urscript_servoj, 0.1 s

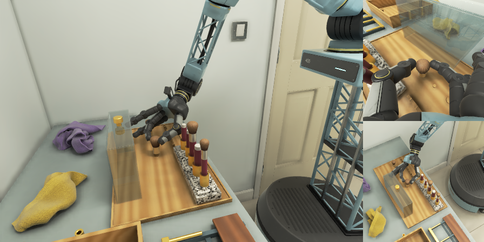R joints -21 62 -25 106 -58 -72 117, 803 226 78, 45 76 -46, 86 -51 -1, 31, tips 0 -29 176, 30 113 166, 0 25 178, -30 113 166. Torso joints 574. Base. Camera 697 876 417, 2 -92 -40, -100 -1 -4
servoj([-0.3689, 1.0868, -0.4314, 1.8416, -1.0096, -1.2514, 2.0394])
rq_move(203)
set_thumb([0.000, -0.029, 0.176])
set_index([0.030, 0.113, 0.166])
set_middle([0.000, 0.025, 0.178])
set_ring([-0.030, 0.113, 0.166])
set_torso([0.574])
set_base([0.000, 0.000, 0.0000])

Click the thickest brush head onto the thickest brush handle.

servoj([-0.3779, 1.0157, -0.4582, 1.8697, -1.0560, -1.2457, 2.0822])
rq_move(228)
set_thumb([0.000, -0.026, 0.175])
set_index([0.030, 0.110, 0.168])
set_middle([0.000, 0.019, 0.176])
set_ring([-0.030, 0.111, 0.168])
set_base([0.000, 0.000, -0.0004])
